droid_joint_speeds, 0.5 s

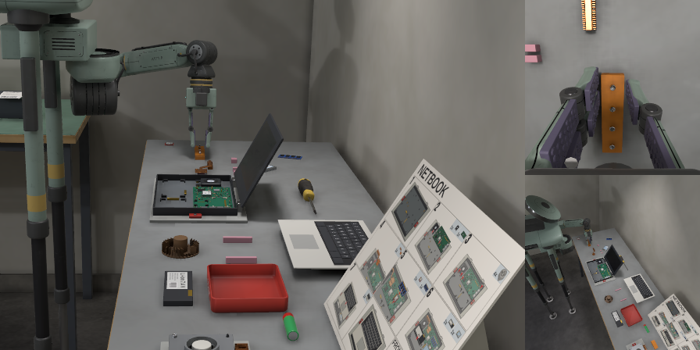R joints -103 88 75 131 -108 -98 59, 500 176 53, 0 -17 -98, -100 -1 0, 28. Torso joints 596. Base. Camera 465 -2031 592, 9 96 -28, 100 -9 4

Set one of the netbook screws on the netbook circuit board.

[-0.01, -0.05, 0.08, 0.02, 0.09, 0.02, 0.01, 0.91, 0.000, 0.000, 0.000, 0.000]
